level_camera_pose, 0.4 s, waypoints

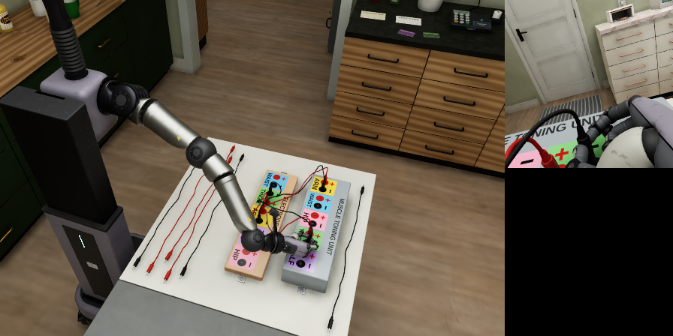R 187 1088 817, 58 44 69, 75 6 -66, 1, tips 17 30 90, 16 48 91, 6 38 52, -8 36 47. Base. Camera 1185, 0 69 72, 100 -1 0
R547772454558544569575506434001t500500500i500500500m500500500r500500500 B500500500

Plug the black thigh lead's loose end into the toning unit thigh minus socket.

R545772454562543565574493434000t501523484i505478482
